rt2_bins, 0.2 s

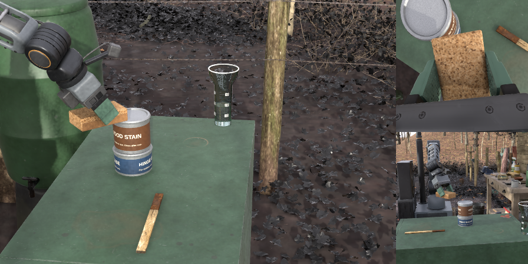R 132 -433 1090, 37 -40 -84, -73 -68 1, 61. Camera -1025 -796 1561, 91 12 -40, 13 -99 0

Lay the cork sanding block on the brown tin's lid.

0 158 118 131 127 127 156 110
